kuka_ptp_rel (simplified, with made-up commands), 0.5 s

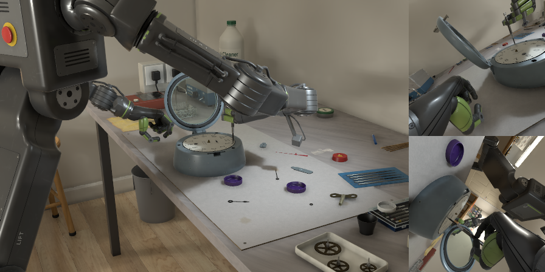R joints 40 43 -49 57 -42 96 -16, 463 -203 151, 39 91 -15, -92 38 -7, 0, tips 18 36 107, 19 52 108, 7 45 63, -10 43 56, -22 42 51. L joints 47 40 -94 98 -12 -25 89, 449 44 25, 16 -34 -93, -83 47 -31, 3, tips 17 -34 107, 18 -60 107, 6 -43 74, -10 -40 66, -21 -39 59. Torso joints 473. Base. Camera -638 -989 554, 74 59 -33, 61 -79 -4

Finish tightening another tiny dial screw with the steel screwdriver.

L: GRIP(2.9)
